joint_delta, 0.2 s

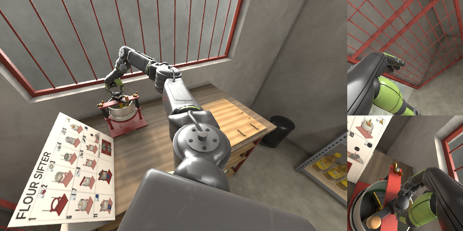R joints 88 63 -77 38 112 -75 -57, 544 -568 251, 0 1 -100, 87 49 0, 21, tips 15 26 124, 24 61 126, 7 62 125, -10 40 65, -21 39 59. L joints 83 77 -38 125 83 -106 51, 375 343 416, 1 0 -100, -98 -17 -1, 96, tips 15 12 123, 21 -106 124, 4 -106 125, -13 -107 122, -28 -104 102. Torso joints 464. Base. Head -72 42. Camera 49 -80 640, 23 -71 -67, -95 -31 0

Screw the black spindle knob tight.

R500504499509497506514484t501518496i498490497m499492497r500500497l501501497 B500500500 E501500
